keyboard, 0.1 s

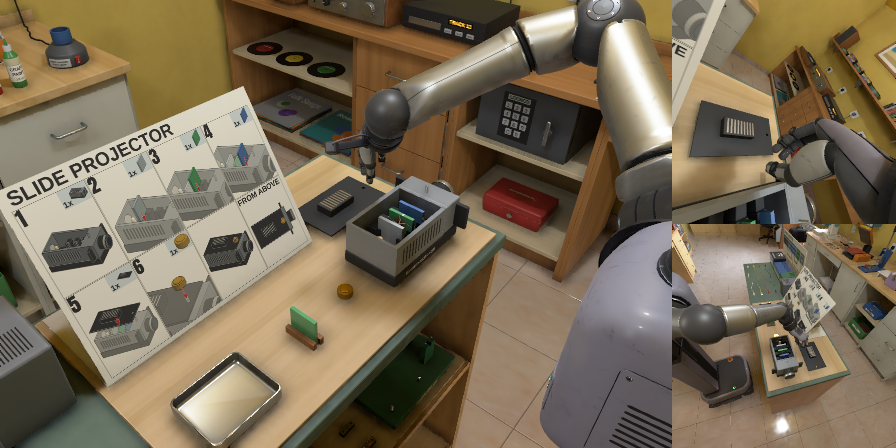R 56 547 846, 2 100 6, -9 -6 99, 11, tips 13 27 105, 20 51 105, 5 52 105, -8 34 56. Base. Camera 1483, 0 62 79, 100 0 0

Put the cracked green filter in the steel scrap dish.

> d5 s6 e4
